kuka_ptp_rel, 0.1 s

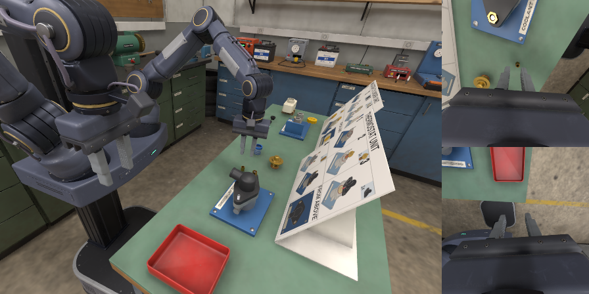R joints 5 2 8 105 -21 75 9, 372 -271 244, 0 0 -100, 0 -100 0, 40. L joints -2 46 19 82 -37 65 -51, 533 111 100, -1 0 -100, -100 -7 1, 22. Torso joints 529. Camera 642 -484 493, -28 80 -54, 93 36 6

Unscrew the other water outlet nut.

L: PTP_REL {A1 0.07, A2 1.12, A3 2.15, A4 -1.92, A5 -1.17, A6 1.79, A7 -9.57}
